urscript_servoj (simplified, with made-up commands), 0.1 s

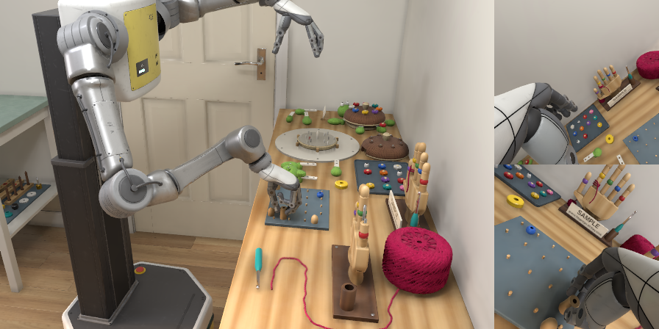R joints 21 32 -50 112 5 -77 58, 568 -141 45, 0 0 -100, 100 7 0, 13, tips 16 35 135, 26 66 136, 7 63 136, -11 43 71. L joints 85 54 -61 135 67 -99 95, 556 86 440, 0 0 -100, -100 0 0, 104, tips 9 10 133, 25 -112 135, 6 -113 135, -11 -113 131. Torso joints 816. Base. Camera 720 -1289 731, -20 88 -43, 98 22 0
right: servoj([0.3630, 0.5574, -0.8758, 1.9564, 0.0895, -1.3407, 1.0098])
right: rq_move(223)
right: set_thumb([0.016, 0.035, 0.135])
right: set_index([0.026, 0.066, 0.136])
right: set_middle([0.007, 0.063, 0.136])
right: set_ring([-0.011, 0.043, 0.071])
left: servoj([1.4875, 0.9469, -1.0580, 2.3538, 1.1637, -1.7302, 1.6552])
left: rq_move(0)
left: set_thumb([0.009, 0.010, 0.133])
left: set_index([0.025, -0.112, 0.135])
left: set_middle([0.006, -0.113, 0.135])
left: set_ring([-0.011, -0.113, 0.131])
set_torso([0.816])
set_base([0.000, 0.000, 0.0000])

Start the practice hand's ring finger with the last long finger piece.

right: rq_move(255)
right: set_thumb([0.017, 0.039, 0.133])
right: set_index([0.026, 0.063, 0.135])
right: set_middle([0.007, 0.061, 0.135])
right: set_ring([-0.011, 0.044, 0.070])
set_base([0.000, 0.000, -0.0001])
